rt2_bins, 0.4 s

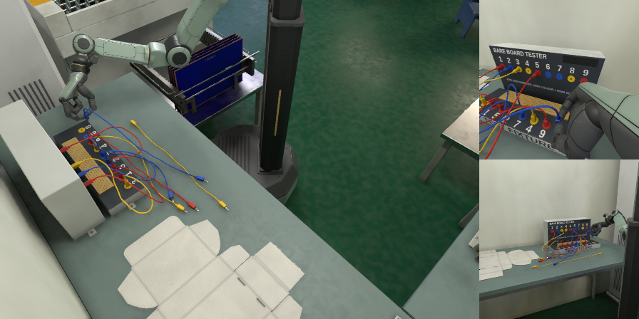R 611 352 877, -36 39 -85, 73 69 1, 0, tips 21 43 128, 25 69 131, 8 54 76, -14 52 67. Base. Camera 28 1259 1761, 1 -63 -78, -100 -2 0

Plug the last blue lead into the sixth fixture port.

0 143 142 101 145 144 128 254 127 128 127 128 128 127 128 128 128 128 128 128 128 128 128
